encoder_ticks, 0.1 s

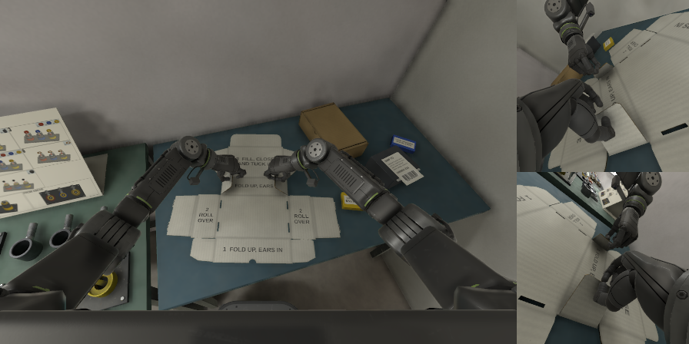R joints 37 20 -48 63 81 -56 -67, 534 -56 45, 2 14 -99, 19 97 14, 0, tips 15 33 86, 17 46 86, 5 36 58, -8 34 52, -17 33 47. L joints 34 18 -37 61 76 -64 -73, 537 82 45, 2 -13 -99, -16 98 -13, 11, tips 14 -23 89, 15 -55 89, 5 -37 57, -8 -34 52, -18 -33 47. Torso joints 844. Base. Head 0 56. Camera 128 0 702, 56 0 -83, 0 -100 0
2464,2275,1505,2766,2966,1407,1284,0,15,33,86,17,46,86,5,36,58,-8,34,52,-17,33,47,2431,2253,1629,2746,2908,1320,1216,11,14,-23,89,15,-55,89,5,-37,57,-8,-34,52,-18,-33,47,844,0,0,2048,2047,2685

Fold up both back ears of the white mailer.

2463,2227,1505,2682,2971,1433,1228,6,15,24,90,15,55,92,5,36,60,-8,34,54,-17,33,49,2433,2213,1625,2671,2908,1352,1168,9,14,-24,90,15,-53,90,5,-37,58,-9,-35,52,-18,-33,47,845,0,0,2048,2047,2686
